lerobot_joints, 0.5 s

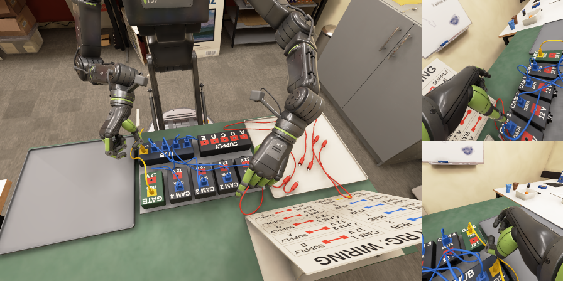R joints 12 20 -29 117 -21 -75 91, 526 -167 128, 57 28 -77, 65 -73 21, 12, tips 17 28 106, 17 66 108, 6 44 74, -10 40 66, -21 39 60. L joints 68 29 -67 57 95 -46 -24, 662 131 149, 4 -26 -97, -76 62 -20, 71, tips 15 12 123, 15 -105 124, 6 -43 74, -10 -41 66, -21 -39 59. Torso joints 433. Base. Camera 847 -27 625, -54 16 -82, 21 98 5
{"right_j1.pos": 11.8, "right_j2.pos": 19.7, "right_j3.pos": -29.0, "right_j4.pos": 116.9, "right_j5.pos": -20.6, "right_j6.pos": -74.6, "right_j7.pos": 91.4, "right_grip.pos": 13, "right_thumb_x.pos": 17.2, "right_thumb_y.pos": 27.7, "right_thumb_z.pos": 106.2, "right_index_x.pos": 17.4, "right_index_y.pos": 65.9, "right_index_z.pos": 107.7, "right_middle_x.pos": 6.1, "right_middle_y.pos": 43.5, "right_middle_z.pos": 73.7, "right_ring_x.pos": -9.9, "right_ring_y.pos": 40.1, "right_ring_z.pos": 65.8, "right_little_x.pos": -21.1, "right_little_y.pos": 39.4, "right_little_z.pos": 59.7, "left_j1.pos": 67.6, "left_j2.pos": 29.3, "left_j3.pos": -66.8, "left_j4.pos": 57.1, "left_j5.pos": 94.6, "left_j6.pos": -46.1, "left_j7.pos": -24.3, "left_grip.pos": 74, "left_thumb_x.pos": 14.8, "left_thumb_y.pos": 11.9, "left_thumb_z.pos": 123.0, "left_index_x.pos": 15.3, "left_index_y.pos": -105.1, "left_index_z.pos": 123.6, "left_middle_x.pos": 6.4, "left_middle_y.pos": -43.5, "left_middle_z.pos": 74.4, "left_ring_x.pos": -9.9, "left_ring_y.pos": -40.6, "left_ring_z.pos": 65.6, "left_little_x.pos": -21.5, "left_little_y.pos": -39.5, "left_little_z.pos": 59.1, "t1.pos": 432.5, "forward.pos": 0.0, "left.pos": 0.0, "turn_left.pos": 0.0}

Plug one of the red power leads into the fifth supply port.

{"right_j1.pos": 11.8, "right_j2.pos": 19.7, "right_j3.pos": -29.0, "right_j4.pos": 116.9, "right_j5.pos": -20.6, "right_j6.pos": -74.6, "right_j7.pos": 91.4, "right_grip.pos": 13, "right_thumb_x.pos": 17.2, "right_thumb_y.pos": 27.6, "right_thumb_z.pos": 106.1, "right_index_x.pos": 17.3, "right_index_y.pos": 65.8, "right_index_z.pos": 107.6, "right_middle_x.pos": 5.7, "right_middle_y.pos": 43.9, "right_middle_z.pos": 73.3, "right_ring_x.pos": -9.9, "right_ring_y.pos": 40.1, "right_ring_z.pos": 65.8, "right_little_x.pos": -20.8, "right_little_y.pos": 39.4, "right_little_z.pos": 59.8, "left_j1.pos": 66.7, "left_j2.pos": 37.6, "left_j3.pos": -70.5, "left_j4.pos": 68.8, "left_j5.pos": 83.7, "left_j6.pos": -41.3, "left_j7.pos": -8.8, "left_grip.pos": 47, "left_thumb_x.pos": 14.9, "left_thumb_y.pos": -4.8, "left_thumb_z.pos": 122.3, "left_index_x.pos": 14.8, "left_index_y.pos": -87.6, "left_index_z.pos": 121.8, "left_middle_x.pos": 6.4, "left_middle_y.pos": -43.2, "left_middle_z.pos": 74.7, "left_ring_x.pos": -9.9, "left_ring_y.pos": -40.6, "left_ring_z.pos": 65.1, "left_little_x.pos": -20.9, "left_little_y.pos": -38.9, "left_little_z.pos": 58.3, "t1.pos": 432.5, "forward.pos": 0.0, "left.pos": 0.0, "turn_left.pos": 0.0}
